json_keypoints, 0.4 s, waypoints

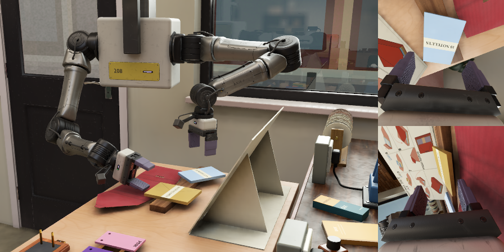R 506 169 877, 28 92 -28, -9 -26 -96, 62. L 362 320 939, 1 0 -100, -78 -63 0, 94. Base. Camera 1654 518 1331, -95 -18 -24, -19 98 1
{"right": {"points": [473.2, 58.9, 910.6, 510.0, 180.1, 916.8, 502.8, 158.6, 838.0]}, "left": {"points": [361.3, 319.8, 1058.5, 317.7, 283.7, 938.3, 406.1, 355.7, 938.7]}, "base": [0.0, 0.0, 0.000]}

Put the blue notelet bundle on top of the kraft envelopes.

{"right": {"points": [490.1, 98.3, 899.5, 523.1, 220.6, 905.8, 516.6, 198.9, 827.0]}, "left": {"points": [361.5, 320.4, 1058.7, 318.0, 284.3, 938.5, 406.3, 356.3, 938.9]}}
